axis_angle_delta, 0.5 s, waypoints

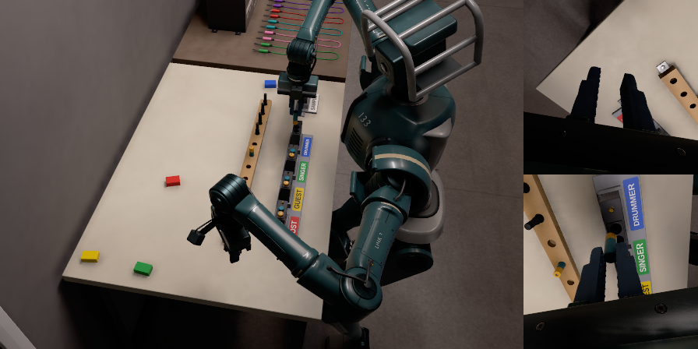R 306 -134 1022, 0 0 -100, -100 -1 0, 13. L 381 409 1056, 1 0 -100, 58 -82 1, 23. Base. Camera 217 989 1995, 11 -65 -75, -98 -18 1

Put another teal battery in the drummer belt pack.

right position: -0.7 -0.2 -0.4; rotation: 0.16 0.97 -0.17 0.4; gripper: 0.0
left position: 0.0 0.0 0.0; rotation: 0.00 0.68 0.73 0.6
base: -0.1 0.0 0.0
